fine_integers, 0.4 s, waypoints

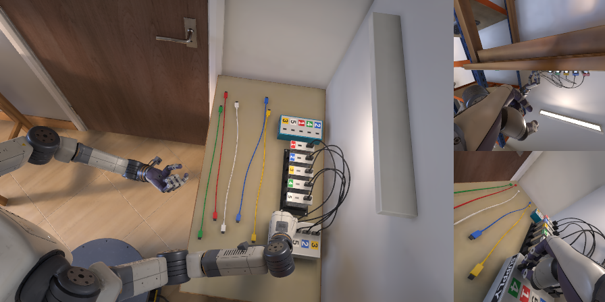R 508 -552 887, 17 -14 -97, 92 39 11, 2, tips 15 35 124, 24 52 126, 6 52 126, -10 43 56, -22 42 51. L 507 -181 889, 43 -48 77, 34 87 35, 10, tips 15 -29 124, 15 -64 126, 6 -44 74, -10 -41 67, -21 -39 59. Base. Camera 207 -480 2000, 37 17 -91, 50 -86 4
50844,-55223,88733,16243,24211,-302,207,1486,3475,12374,2350,5184,12574,606,5182,12627,-1036,4266,5596,-2174,4163,5089,50693,-18121,88897,4565,5294,-2462,993,1485,-2915,12443,1537,-6449,12557,629,-4367,7422,-998,-4058,6666,-2141,-3916,5946,0,0,0

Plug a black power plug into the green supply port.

50510,-55671,85281,16366,24417,-344,0,2069,7377,10305,1798,3059,11523,408,2942,11213,-1060,4294,5580,-2098,4076,5153,50869,-18428,88707,4598,5324,-2460,988,1468,-2914,12441,1526,-6443,12512,621,-4365,7430,-1002,-4070,6656,-2076,-3919,5875,0,0,0
